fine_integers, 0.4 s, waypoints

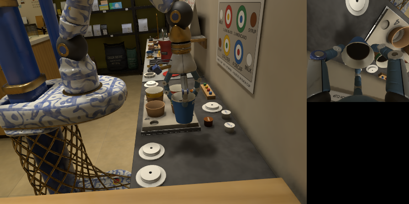R 449 -177 162, 1 -1 -100, 2 100 -1, 71, tips 0 -43 146, 38 22 147, -38 22 146. Base. Camera 369 -808 453, -3 90 -43, 100 -1 -9
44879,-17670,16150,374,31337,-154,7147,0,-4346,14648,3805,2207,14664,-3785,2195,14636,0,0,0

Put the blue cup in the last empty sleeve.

35467,-4666,17922,40,31429,-71,5654,0,-3291,14476,2408,1331,14395,-2307,1456,14335,4,13,1
